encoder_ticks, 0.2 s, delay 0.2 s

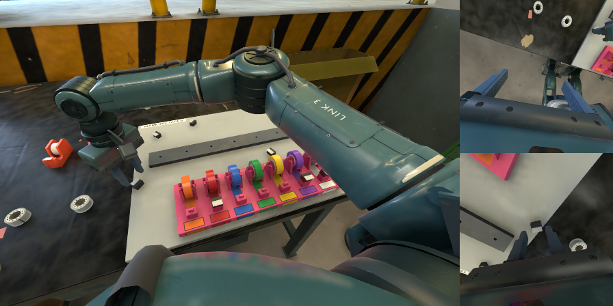R joints 97 -5 -99 70 100 -84 30, 459 98 62, 0 0 -100, -69 72 0, 37. L joints 12 127 19 113 -43 100 -150, 289 337 312, 0 0 -100, 0 -100 0, 110. Torso joints 266. Base. Head -22 45. Camera 105 -30 417, 66 -26 -70, -37 -93 0
3156,1992,926,2839,3189,1093,2387,37,2180,3492,2266,3338,1556,3188,346,110,266,0,0,2048,1800,2555

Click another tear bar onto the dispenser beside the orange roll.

3133,1996,913,2851,3169,1112,2396,37,2180,3492,2266,3338,1556,3188,346,110,266,0,0,2048,1800,2555
